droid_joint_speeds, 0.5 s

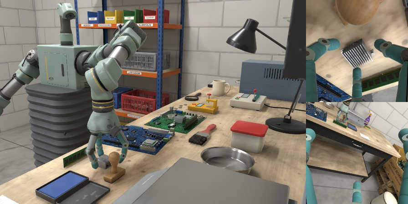R joints 32 25 8 124 -106 98 -141, 429 -119 202, 19 98 -7, 98 -20 -1, 142, tips 0 -82 147, 71 41 147, -71 41 147. L joints -40 123 4 74 -72 74 -33, 440 603 24, 0 1 -100, 100 -1 0, 67, tips 0 42 147, 36 -21 147, -36 -21 147. Torso joints 315. Camera 973 1078 383, -83 -49 -25, -51 86 1

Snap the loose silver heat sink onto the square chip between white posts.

[0.00, 0.00, 0.00, 0.00, 0.00, 0.00, 0.00, 0.00, 0.000, 0.000, 0.000, 0.000, 0.000, 0.000, 0.000, 0.000, 0.000, 0.00, 0.00, 0.00, 0.00, 0.00, 0.00, 0.00, 0.60, 0.000, -0.010, 0.000, -0.010, 0.004, -0.001, 0.009, 0.006, 0.000, 0.000]
